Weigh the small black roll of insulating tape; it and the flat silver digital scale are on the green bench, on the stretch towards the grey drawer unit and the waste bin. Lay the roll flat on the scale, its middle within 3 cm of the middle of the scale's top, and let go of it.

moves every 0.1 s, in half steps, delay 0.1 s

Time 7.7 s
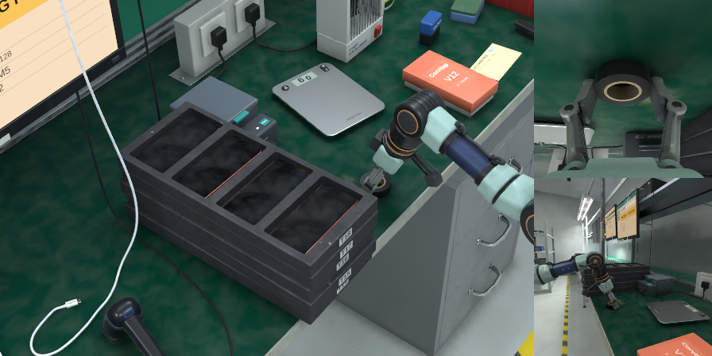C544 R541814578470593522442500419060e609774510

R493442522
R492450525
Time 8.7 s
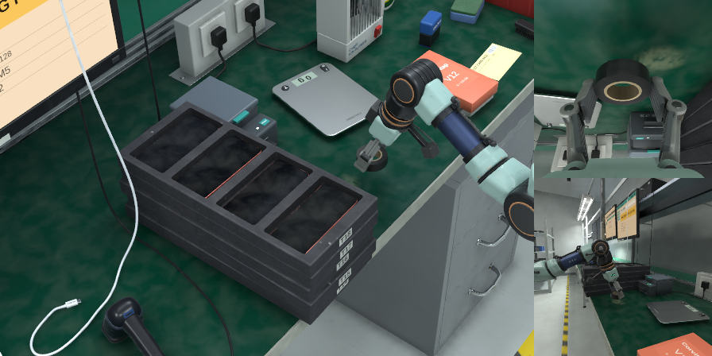C544 R539803587471593523439500420060e602773518

R471498598500514500500
R469498613500518502500
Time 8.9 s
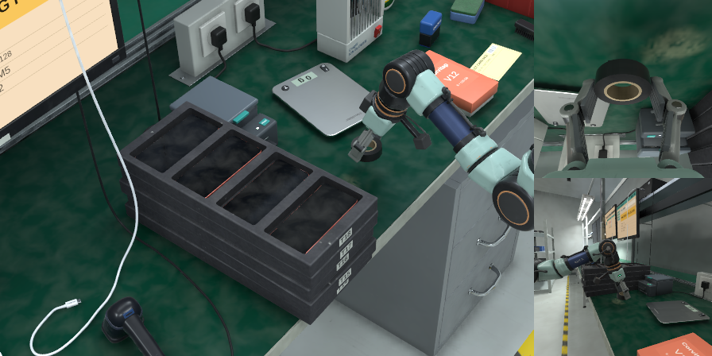C544 R536803597472593523436500423060e597771526

R469496615502518501500
R468498611502518500500
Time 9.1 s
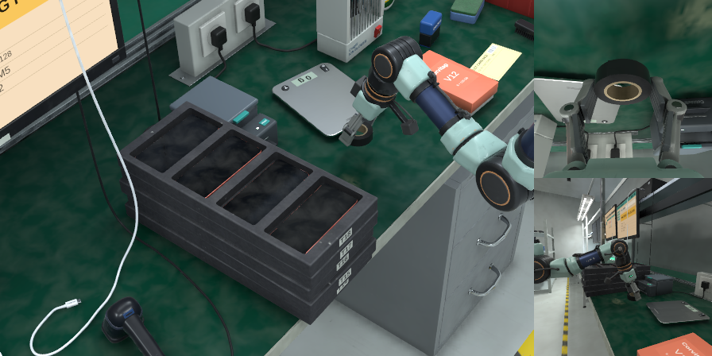C544 R533803609473593525431499428060e592768534

R467498615502518500500
R467496615502518501500
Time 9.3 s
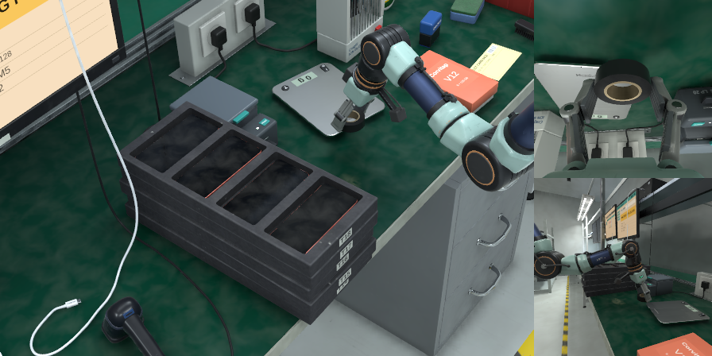C544 R529803620475593527427500432060e587763543

R469500613502518501500
R470508604502518500500
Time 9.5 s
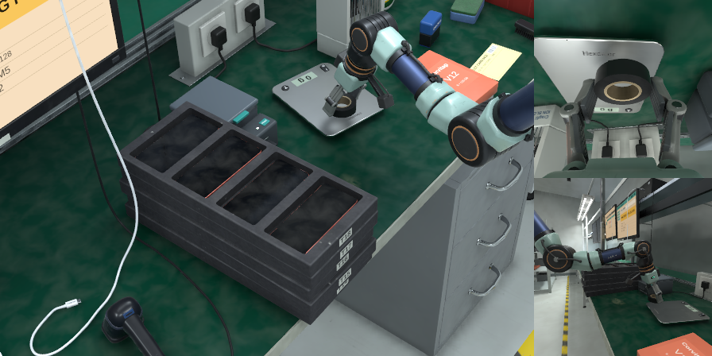C544 R526803632476593528422499437060e582756552

R474518593502516500500
R480530569502514501500
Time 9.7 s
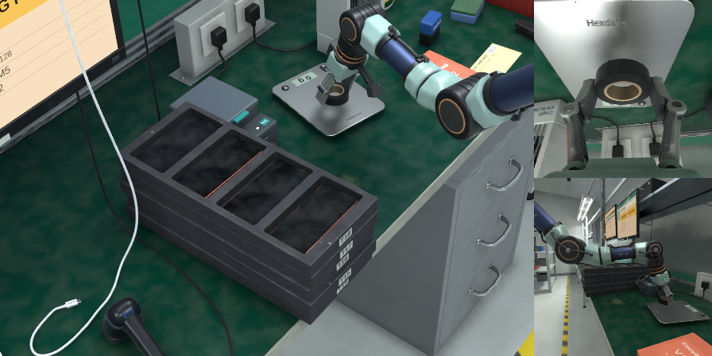C544 R523805642479593529419500441060e577747561

R488538544502510501500
R496536517502506500500
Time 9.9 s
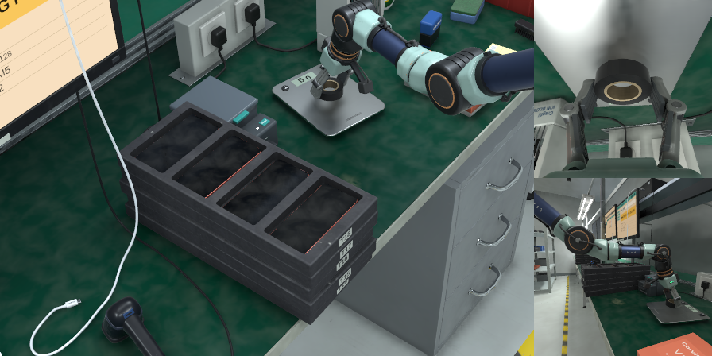C544 R522809647479593531417500445060e574741566

R499526504502504500500
R500514500
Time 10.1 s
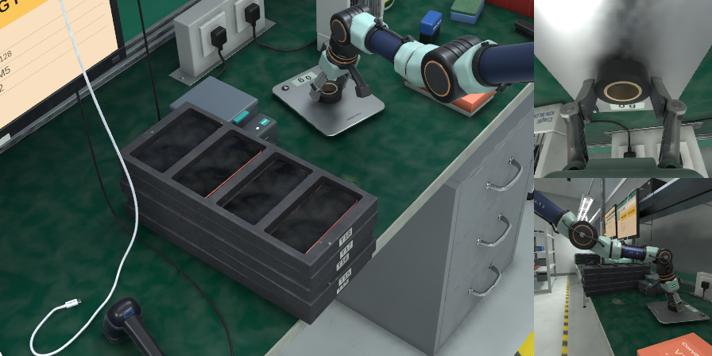C544 R522811648480593532416500446060e573739567

hold
hold
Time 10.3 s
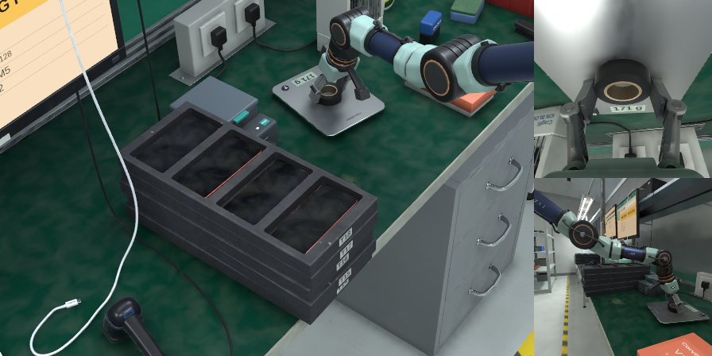C544 R522812648480593532416501446060e573738567

R500504498500500500519
hold
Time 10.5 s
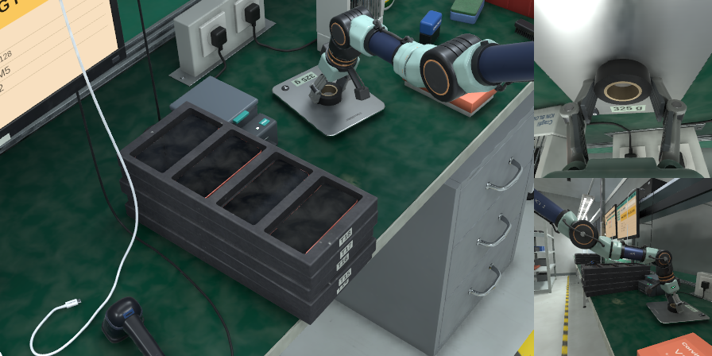C544 R522812648480593532416501446061e573738567

hold
hold
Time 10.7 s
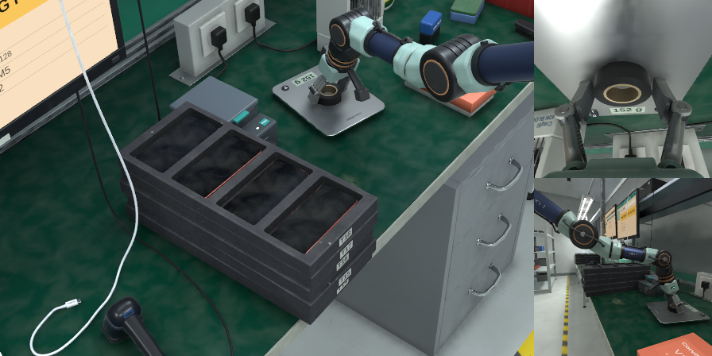C544 R522812648480593532416501446079e573738567

hold
hold
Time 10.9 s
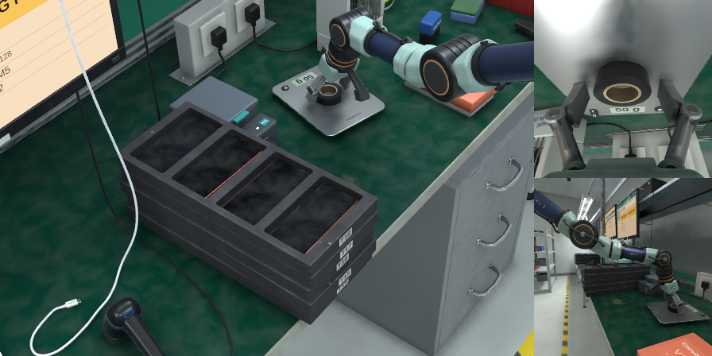C544 R521812648480593532416501446080e573738567

R500496500500500500517
R503482497
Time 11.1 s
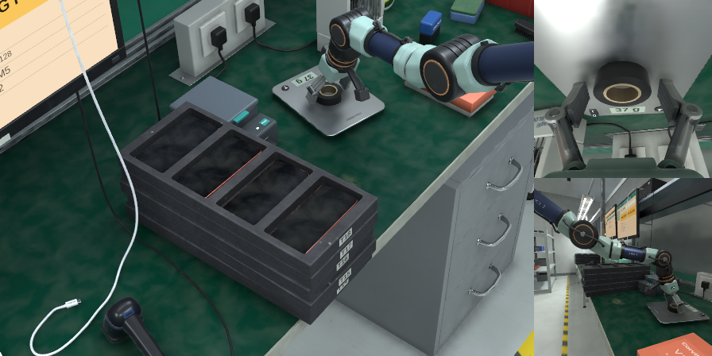C544 R521812648480593532416501446080e573739567

R508464490
R516440473
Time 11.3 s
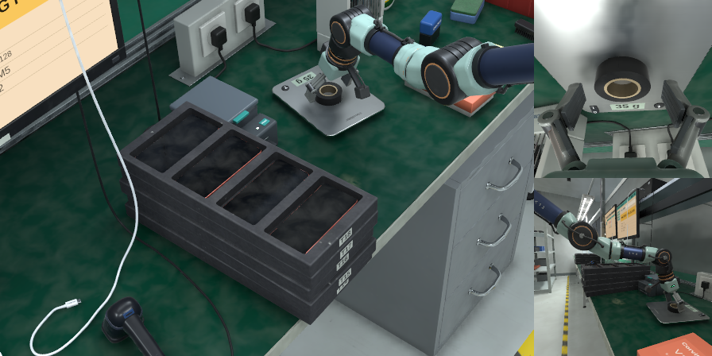C544 R522808647480593532416501446096e574742565

R525420459
R531424451
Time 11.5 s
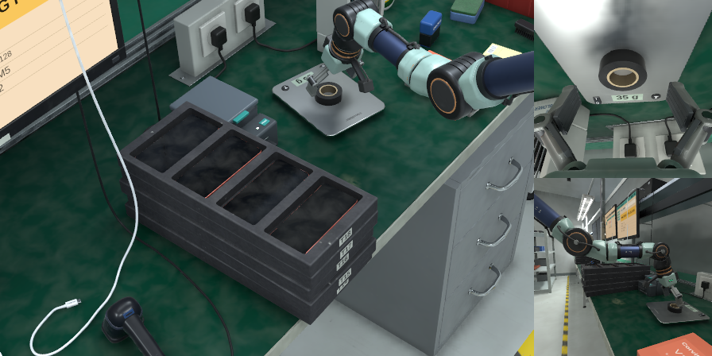C544 R524800643480593532416501446096e578748560

R530436455498500500500
R522458466
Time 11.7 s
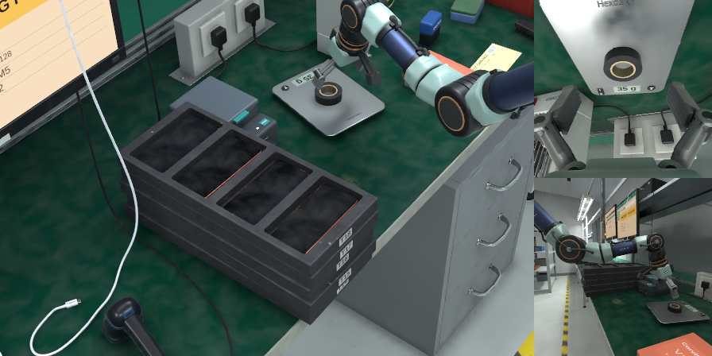C544 R528793638480592532416500446096e580753556

R513472478
R505490488
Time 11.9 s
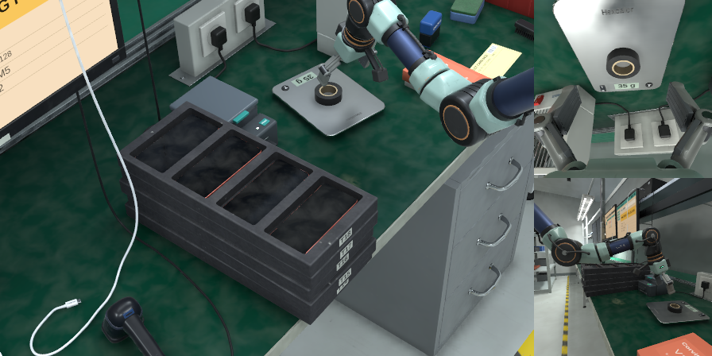C544 R529790636480592532416500446096e581754554

R501496498
hold
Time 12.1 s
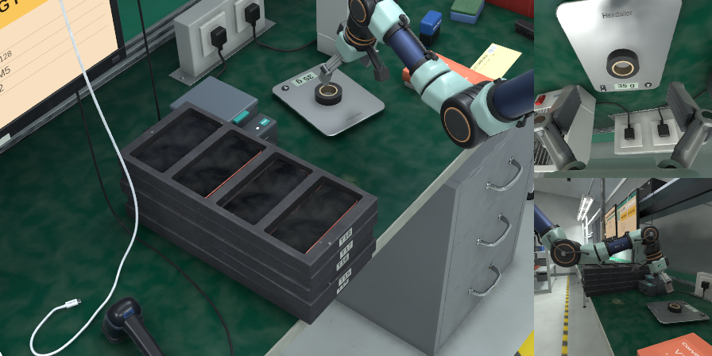C544 R529790635480593532416500446096e581754554

hold
hold
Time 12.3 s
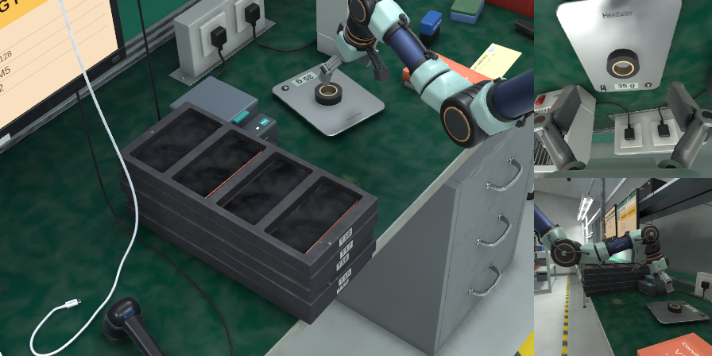C544 R530790635480593532416500446096e581754554

hold
hold
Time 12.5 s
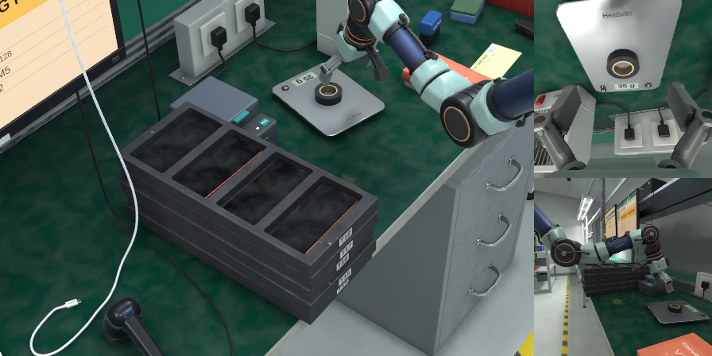C544 R530790635480593532416500446096e581754555

hold
hold
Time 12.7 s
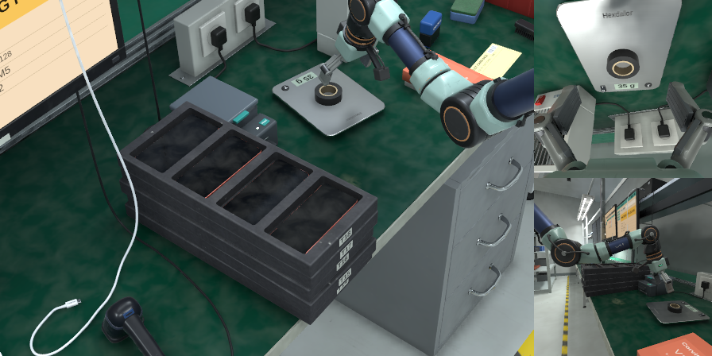C544 R530790635480593532416500446096e581754555

hold
hold
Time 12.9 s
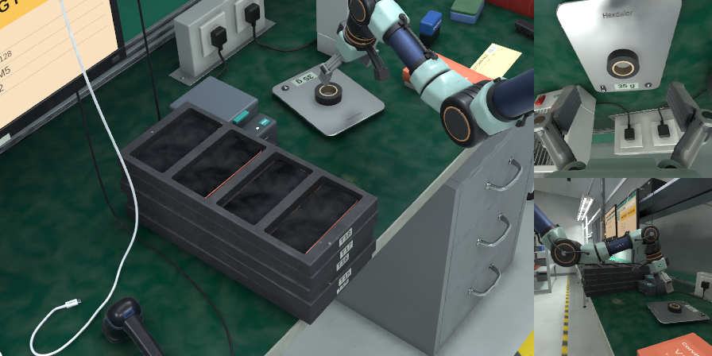C544 R530790635480593532416500446096e581754555

done
